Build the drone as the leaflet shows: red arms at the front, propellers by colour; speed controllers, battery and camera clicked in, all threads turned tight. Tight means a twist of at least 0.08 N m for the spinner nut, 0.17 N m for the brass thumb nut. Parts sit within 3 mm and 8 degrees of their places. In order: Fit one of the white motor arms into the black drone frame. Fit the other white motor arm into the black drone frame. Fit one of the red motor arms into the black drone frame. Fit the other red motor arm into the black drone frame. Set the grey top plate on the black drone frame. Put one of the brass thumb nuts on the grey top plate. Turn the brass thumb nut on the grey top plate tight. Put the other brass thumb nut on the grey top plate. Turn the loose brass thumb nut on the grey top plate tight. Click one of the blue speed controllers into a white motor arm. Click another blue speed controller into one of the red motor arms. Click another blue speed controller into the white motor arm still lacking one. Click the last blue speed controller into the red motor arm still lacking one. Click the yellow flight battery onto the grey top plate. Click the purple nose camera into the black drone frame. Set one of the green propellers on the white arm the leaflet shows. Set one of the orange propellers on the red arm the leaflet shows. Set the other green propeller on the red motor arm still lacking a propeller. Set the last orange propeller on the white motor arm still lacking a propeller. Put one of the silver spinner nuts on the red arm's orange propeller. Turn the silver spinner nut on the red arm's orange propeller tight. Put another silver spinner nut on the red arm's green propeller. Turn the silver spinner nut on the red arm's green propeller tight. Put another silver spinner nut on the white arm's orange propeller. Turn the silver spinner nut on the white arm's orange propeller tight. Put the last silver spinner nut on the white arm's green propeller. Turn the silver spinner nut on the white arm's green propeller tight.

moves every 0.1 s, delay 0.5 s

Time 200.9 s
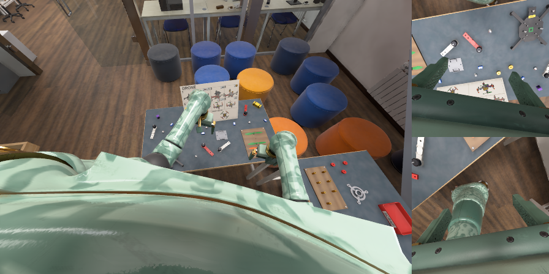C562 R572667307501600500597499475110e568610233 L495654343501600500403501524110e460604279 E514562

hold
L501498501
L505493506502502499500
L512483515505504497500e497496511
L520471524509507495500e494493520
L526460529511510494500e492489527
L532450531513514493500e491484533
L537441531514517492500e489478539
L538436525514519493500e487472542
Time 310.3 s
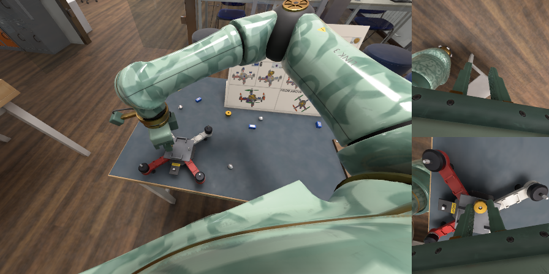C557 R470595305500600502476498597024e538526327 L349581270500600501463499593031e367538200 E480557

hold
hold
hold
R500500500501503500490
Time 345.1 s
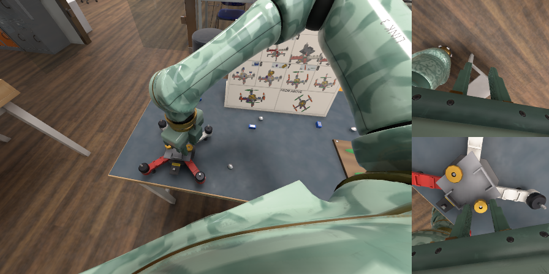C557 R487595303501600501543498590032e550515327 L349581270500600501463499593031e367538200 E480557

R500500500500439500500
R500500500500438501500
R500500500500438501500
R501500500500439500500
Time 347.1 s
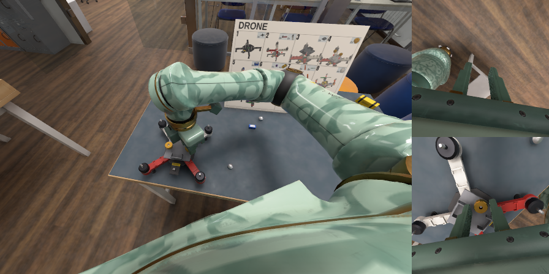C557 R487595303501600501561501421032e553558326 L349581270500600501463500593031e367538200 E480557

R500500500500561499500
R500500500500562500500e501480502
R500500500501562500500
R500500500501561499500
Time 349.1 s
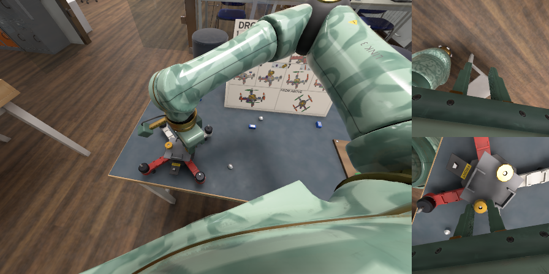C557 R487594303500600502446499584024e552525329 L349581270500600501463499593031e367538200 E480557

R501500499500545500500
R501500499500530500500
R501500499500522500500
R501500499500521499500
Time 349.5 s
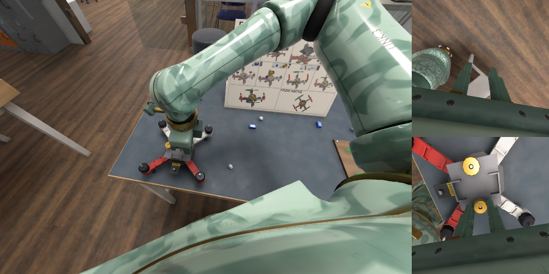C557 R487594303500600501524499597024e550517327 L349581270500600501463499593031e367538200 E480557

R500500500500494500500
hold
hold
hold
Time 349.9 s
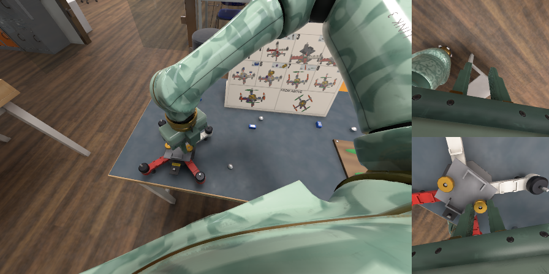C557 R487594303500600501579499562024e549510325 L349581270500600501463499593031e367538200 E480557

hold
R500500500500502500490
R500502500500508500500
R500503500500514500500
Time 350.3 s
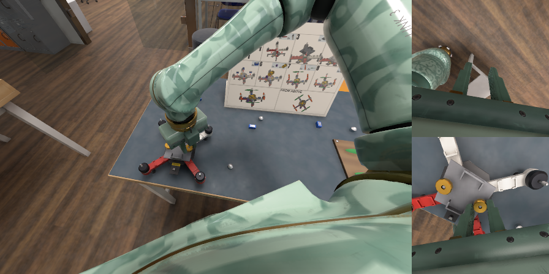C557 R487594303501600501581499559023e548510325 L349581270500600501463499593031e367538200 E480557

R500503500501519500500
R500504500501523500500
R500504500500526500500
R500504500500528500500
R500504500500530500500
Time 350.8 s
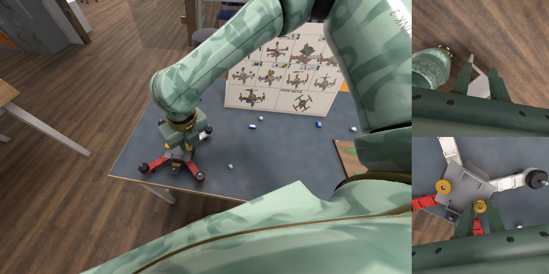C557 R487594303501600501583499556023e548509325 L349581270500600501463499593031e367538200 E480557

R500504500500531500500
R500504500500532500500
R500503500500528500500
R501503500500516500500
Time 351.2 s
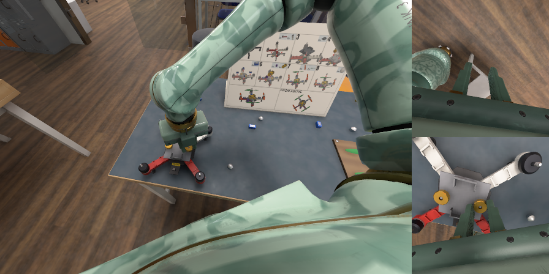C557 R487595303500600502596499527023e546506323 L349581270500600501463499593031e366538200 E480557

R501503500500506500500
hold
hold
R500500500500500500500
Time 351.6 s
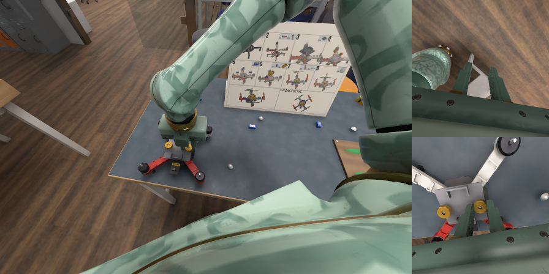C557 R487595303500600502599500484023e544501321 L349581270500600501463499593031e366538200 E480557

hold
hold
hold
R501500500500500500510
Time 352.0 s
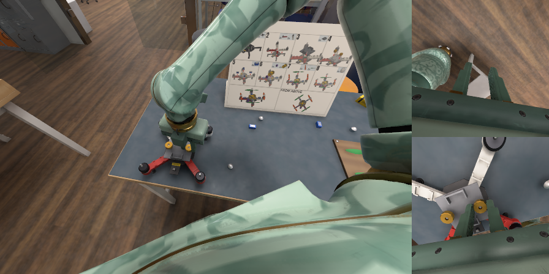C557 R487595303500600502596500470023e544500320 L349581270500600501463499593031e367538200 E480557

R501502500500500500509
R501503500500501500500
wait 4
R500500499
R501496500500499500500
R507484503500494500500
R518474508500486500497
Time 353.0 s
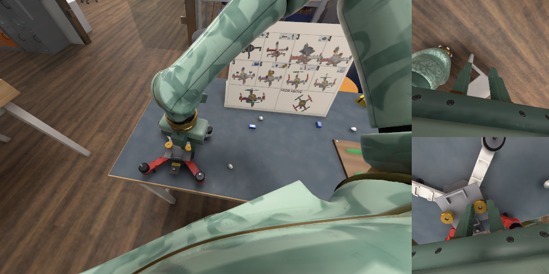C557 R487595303500600502595500470031e544500320 L349581270500600501463499593031e367538200 E480557

R537476518500471500500
R554485527500457500500
R563494531500449500500
R565500531500448500500
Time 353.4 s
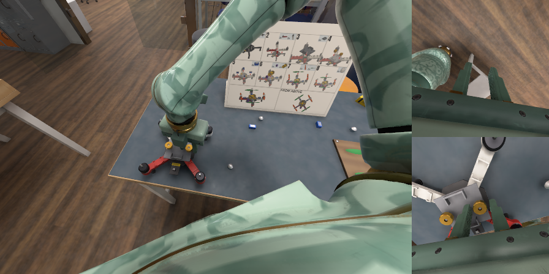C557 R487595303500600501595500470032e544500320 L349581270500600501463499593031e367538200 E480557

R565503531500448499500
R565505531501448499500
R563511531501449499500
R557517528500453499500
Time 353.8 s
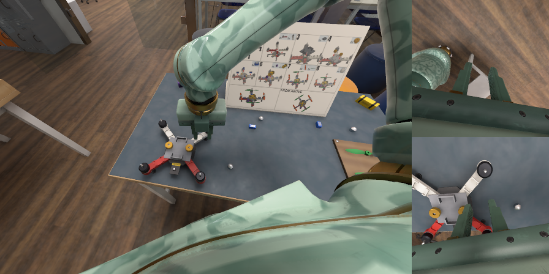C557 R501586310499600502600500509029e565500321 L349581270501600501463499593031e367538200 E480557

R541523520500466498500
R524525511501479498500
R510517505501490499500
hold
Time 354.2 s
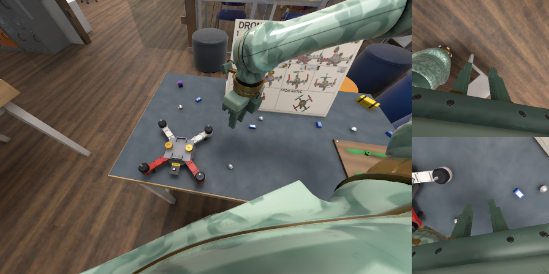C557 R528587323499600501566500575029e598514315 L349581270500600501463499593031e367538200 E480557

R501500500
hold
R500502500
R500510501
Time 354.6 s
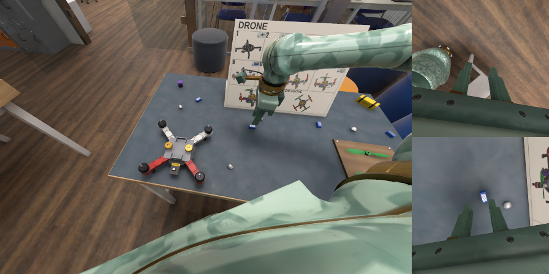C557 R545595331500600500521500598029e612526307 L349581270500600501463499593031e366538200 E480557

R499517502
R499518502
R500516501501499500500
R501512500
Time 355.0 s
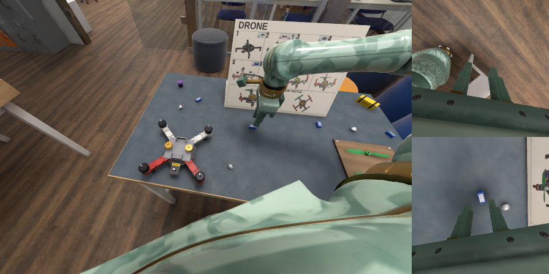C557 R546597332500600501518499598029e613527307 L349581270500600501463499593031e367538200 E480557

R500507499
R500503499
hold
hold
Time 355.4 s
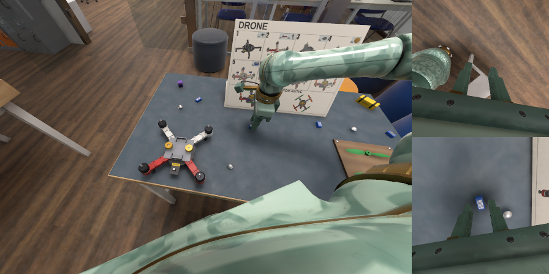C557 R546604333500600501518499598029e611529308 L349581270500600501463499593031e367538200 E480557

R500500500500500500471
hold
hold
hold
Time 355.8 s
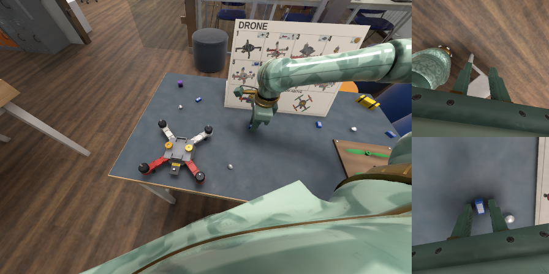C557 R546607333501600501517499598029e611530309 L349581270500600501463499593031e367538200 E480557

R500495499
R499480499500498500500
R495465498500494500500
R484458494500488500500
R472460490500483500500e482475513
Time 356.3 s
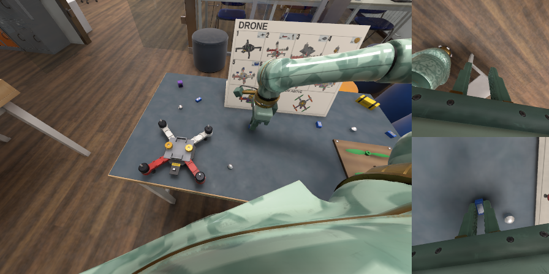C557 R546607333501600501517499598012e611530309 L349581270500600501463499593031e367538200 E480557

R462468487499481500500
R456476485499481500500
R453484484500481500500
R451489483500481500500
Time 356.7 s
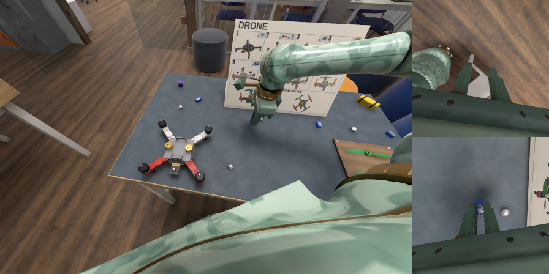C557 R544597332500600502511498599012e611528308 L349581270500600501463499593031e366538200 E480557

R450494483500481500500
R450498483500481501500
R450505483499481501500
R454513484499482501500
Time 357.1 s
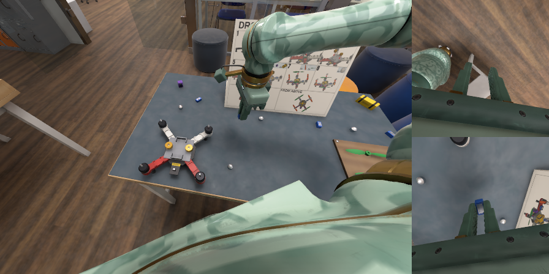C557 R528584326501600501484499599012e600518315 L349581270500600501463499593031e367538200 E480557

R466523488500486501500
R480526493500491501500
R492518497
hold
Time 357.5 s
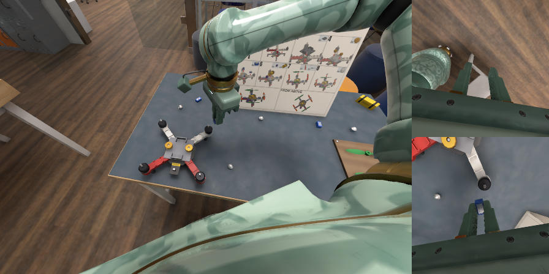C557 R507582319501600502457499590012e580513323 L349581270500600501463499593031e367538200 E480557

hold
hold
hold
R501500500
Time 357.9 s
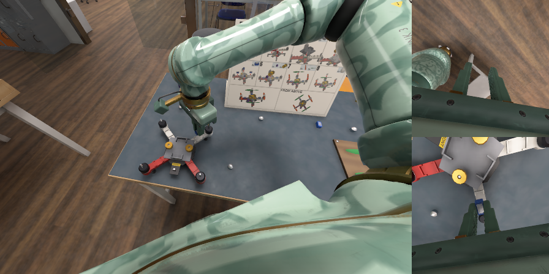C557 R494591315501600501442500581012e563518328 L349581270500600501463499593031e367538200 E480557

R501502500
R501504500
R501506500501500501500
R501506500
R501505500
R500505499
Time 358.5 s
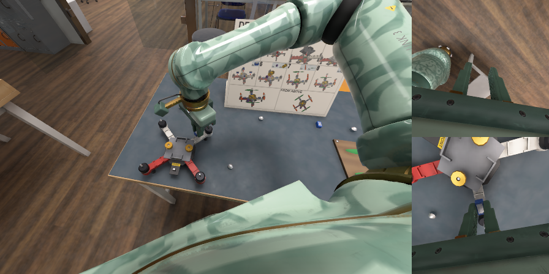C557 R494592315501600501442499581012e563520328 L349581270500600501463499593031e367538200 E480557

R500505499
R500506500
R500506500
R500506500
